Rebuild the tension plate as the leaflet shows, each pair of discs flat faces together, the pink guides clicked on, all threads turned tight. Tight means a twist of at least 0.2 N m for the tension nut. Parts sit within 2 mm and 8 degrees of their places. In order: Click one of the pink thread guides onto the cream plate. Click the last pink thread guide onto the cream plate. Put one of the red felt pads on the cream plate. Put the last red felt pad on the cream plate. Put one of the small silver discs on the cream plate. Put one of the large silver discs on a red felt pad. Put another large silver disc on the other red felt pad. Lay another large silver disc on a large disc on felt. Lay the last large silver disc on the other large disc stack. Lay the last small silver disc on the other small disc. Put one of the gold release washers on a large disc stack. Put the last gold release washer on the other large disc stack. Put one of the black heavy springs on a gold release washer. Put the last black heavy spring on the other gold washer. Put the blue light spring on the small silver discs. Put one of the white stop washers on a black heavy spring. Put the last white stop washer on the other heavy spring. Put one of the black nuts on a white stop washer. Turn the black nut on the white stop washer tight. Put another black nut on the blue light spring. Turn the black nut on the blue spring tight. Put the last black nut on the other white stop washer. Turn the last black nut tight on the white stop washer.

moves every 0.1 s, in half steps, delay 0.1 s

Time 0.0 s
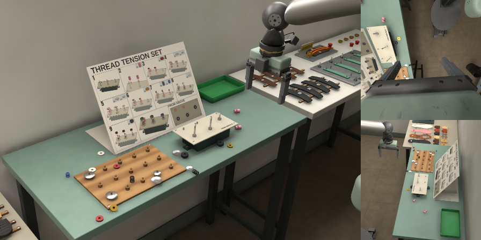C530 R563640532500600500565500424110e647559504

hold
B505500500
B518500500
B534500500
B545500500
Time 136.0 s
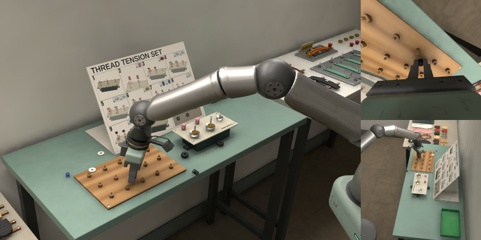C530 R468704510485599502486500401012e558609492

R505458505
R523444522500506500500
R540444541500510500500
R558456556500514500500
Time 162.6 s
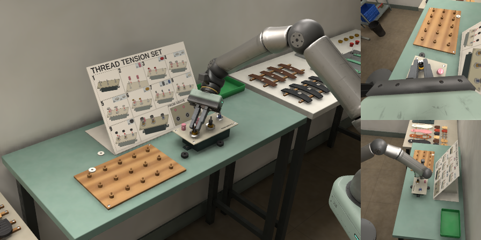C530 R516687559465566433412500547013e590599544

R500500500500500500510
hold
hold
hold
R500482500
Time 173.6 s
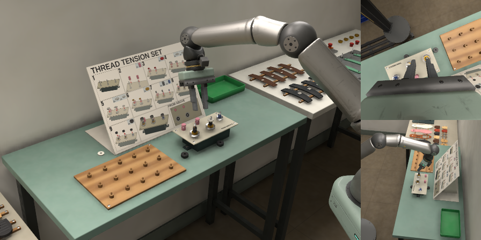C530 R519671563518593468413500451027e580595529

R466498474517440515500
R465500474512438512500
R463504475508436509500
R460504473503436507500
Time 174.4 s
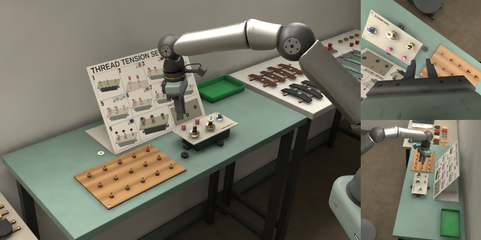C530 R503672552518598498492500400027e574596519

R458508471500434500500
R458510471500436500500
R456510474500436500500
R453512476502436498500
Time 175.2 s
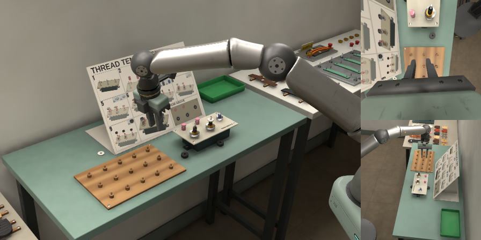C530 R484676541515597518575500434027e562608513

R434522486520438490500
R433522488523440492500
R433522488526440495500
R433524488526440499500
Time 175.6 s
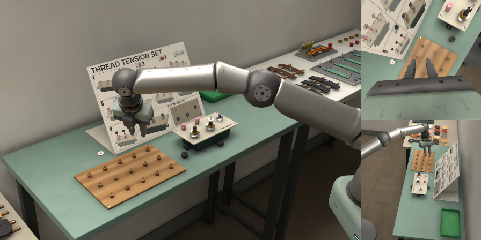C530 R469681538510592538597500476027e553623504

R433522488527440501500
R431524493525440503500
R432528505524442508500
R435532521522448510500
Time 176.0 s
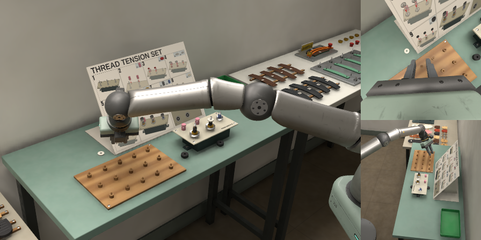C530 R452687536485581557596499527027e551627497

R444536535516460509500
R454536547512472508500
R465530550509482506500
R475524541505488505500
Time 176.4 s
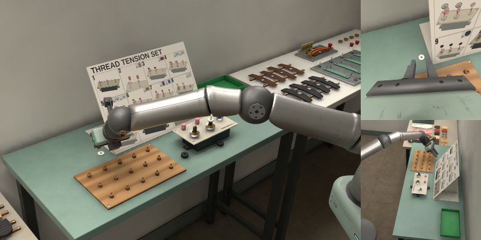C530 R442694543466573559586499551027e550631499

R485516527503492504500
R491508516502496502500
R495504507
hold
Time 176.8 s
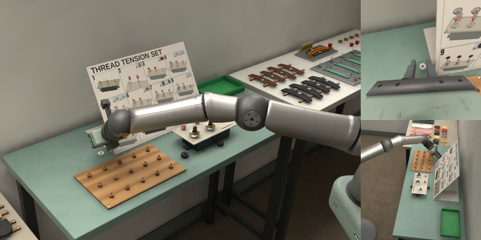C530 R438698549460570559583499556027e549639502

hold
hold
hold
R503514504
R503528506
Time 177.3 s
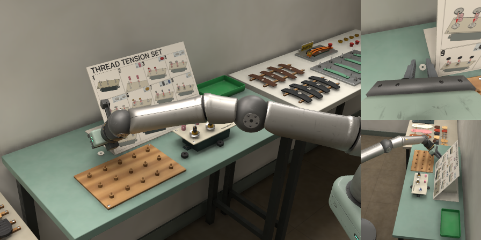C530 R438698549460570559583499556027e549639502

R501532506
R500526502
R500520500
R500514500
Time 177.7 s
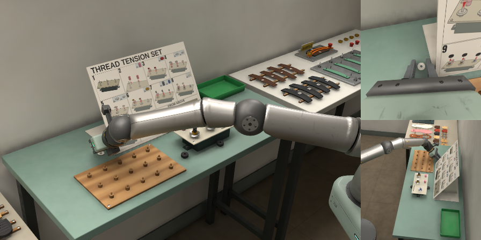C530 R438704550460570559583499556027e549643502

hold
hold
R500500500500500500489
hold
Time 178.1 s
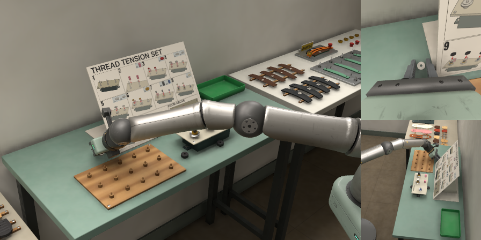C530 R438706550460570559583500556027e548643502

hold
hold
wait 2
R502482489
R508462478
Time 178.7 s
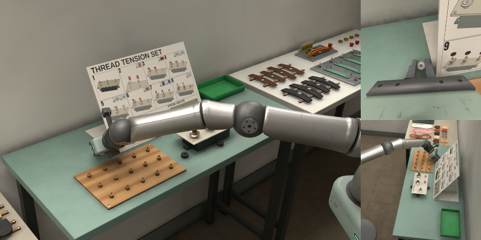C530 R438705550460570559583499556020e549641502

R523440473500508500500
R544432475500518500500e520408486
R568440491500528500500e524408487
R585458510500536500500
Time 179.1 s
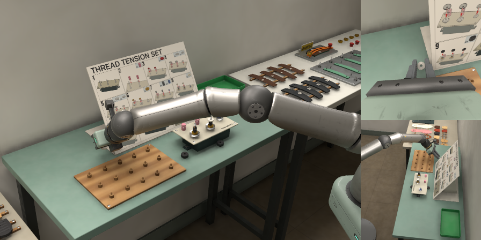C530 R445692545465570562587500549020e552622499

R594472521500540498500
R596476524500542498500
R594476525500542500500
R594476525500542500500
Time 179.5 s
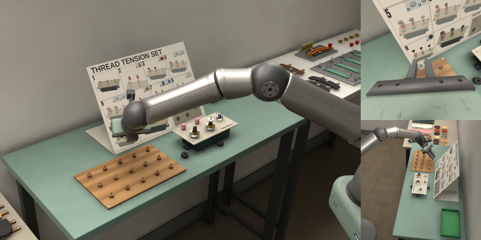C530 R463686549482570569597500525020e557611497

R596476524500542498500
R596476524500542498500
R596476524500544498500
R596476524500542498500
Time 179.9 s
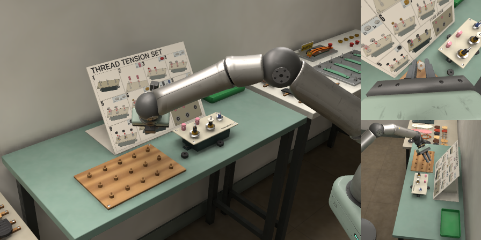C530 R487680554507570571599500490020e564600497

R594476525500542500500
R594476523500542500500
R590480522500540498500
R581484521500536498500
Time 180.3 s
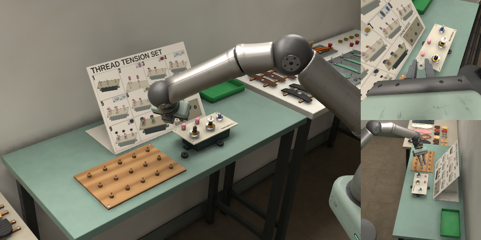C530 R507675559528570566592501460020e569593499

R556504516498526500500
R530522508500514500500
R513526504
R502518500500502500500
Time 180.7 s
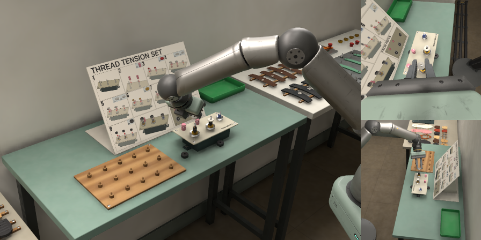C530 R518677562539570560584500445020e570592500

R500508500
hold
R500500500
hold
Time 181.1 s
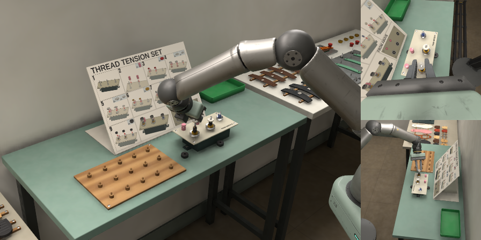C530 R518678562539570560583500445020e570593501

hold
R500506500
R500512500
R500516500
R500514500
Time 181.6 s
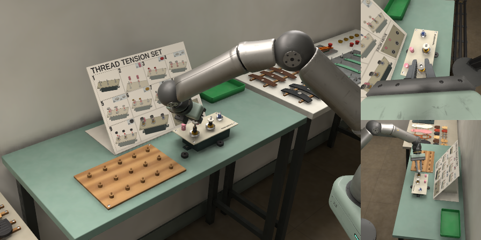C530 R518680562539570560583500445020e569593501

hold
R500502500
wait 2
R500506500
R500512500
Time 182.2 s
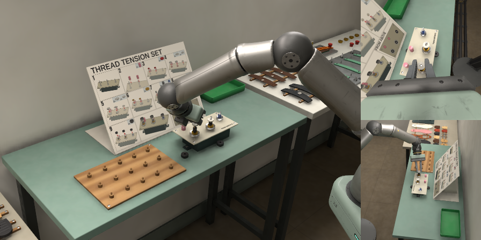C530 R518681562539570560584500445020e568594501

R500512500
R500508500500500500510
R500504500500500500507
hold
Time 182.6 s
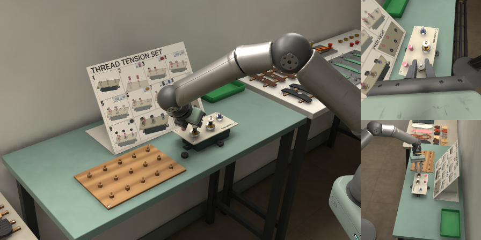C530 R518684562539570560583500445027e568595501

hold
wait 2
R500484498498500500500
R497470494494504503500
R491478485486514511500
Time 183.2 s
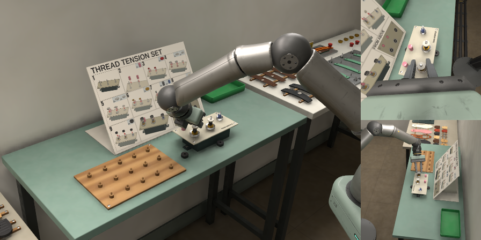C530 R518681562539571559583500445027e569593501

R483500477475526519500
R477518466468534526500
R476526460466540533505
R475530456467542539500
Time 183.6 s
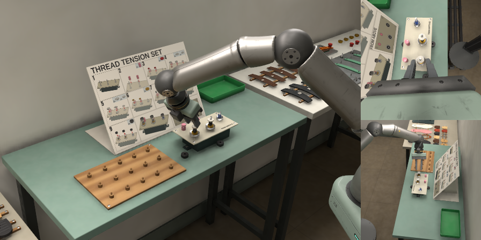C530 R514682556536586535570500428027e571594508

R474528458469540541500
R479528467476532533500
R488526478486522525500
R494522489492510514500
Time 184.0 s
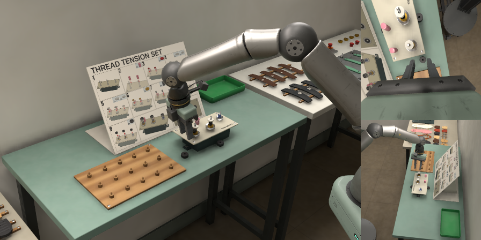C530 R509689548517598509548500412032e575590513

R497514496497504505500
R498510500
hold
hold
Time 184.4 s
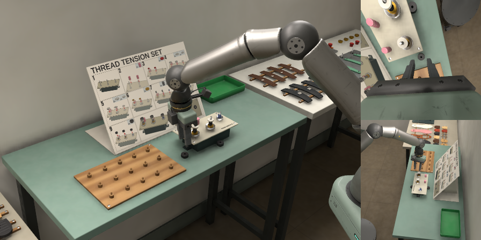C530 R509691547513599507545500411032e575591513

hold
hold
R502512500497500505500
R502528500494500511500
R502540502493500516500
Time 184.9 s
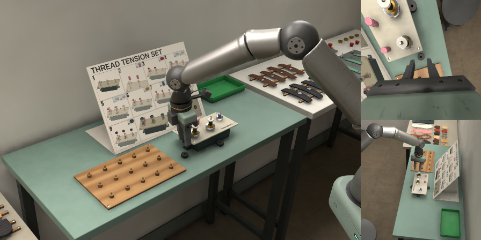C530 R509693547511599505545500411032e576591515

R500548500493500516500
R500546500494500511500
R500538500495498507500
R500524500
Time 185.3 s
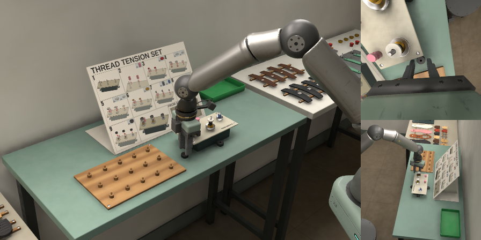C530 R509702547502600501545500411032e577592518

R500514500500500502500
hold
hold
hold
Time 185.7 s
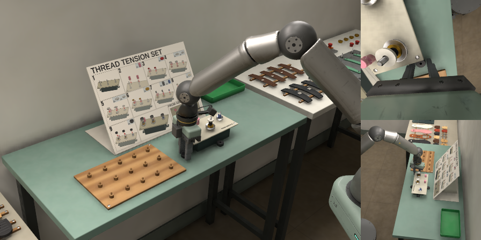C530 R509706547500600500545500411032e576593519

R500500500500500500486
hold
hold
hold
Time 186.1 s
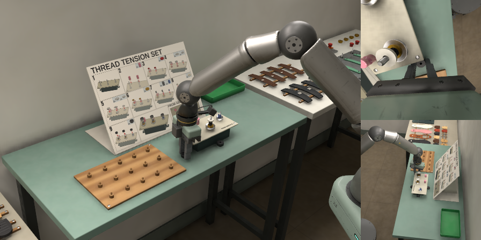C530 R509706547500600500545500411025e576593519

hold
R500500500500500500504
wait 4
R500482500
R500460500
R500432500
R500414502
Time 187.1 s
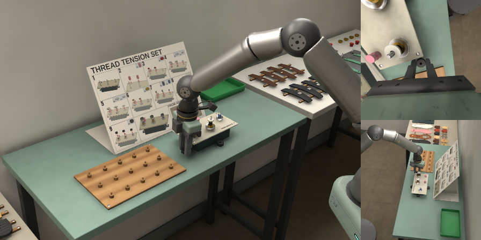C530 R509700547500600500545500411025e578591519

R505406507
R512414518
R524434542
R534458559
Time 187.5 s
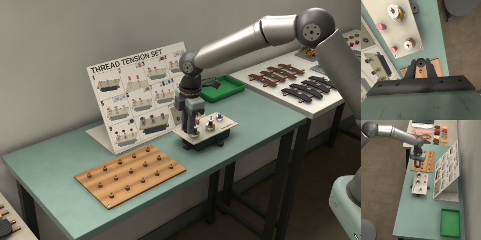C530 R512679551500600500545500411025e586582517

R531482553
R521498537500502500500
R512508520
R503512507
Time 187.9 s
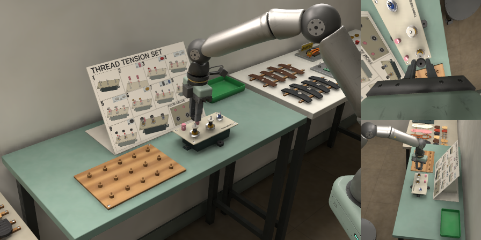C530 R517677560500600500544500410025e589581520

R500508500
hold
hold
hold
hold
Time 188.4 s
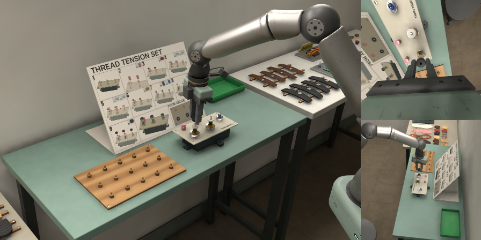C530 R517678560500600500544500410025e589582520

R500508500
R500514500
R500516500
R500514500
hold
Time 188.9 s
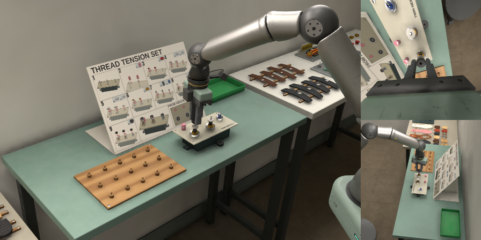C530 R517681560500600500544500410025e588582521

hold
hold
R500504500
R500506500
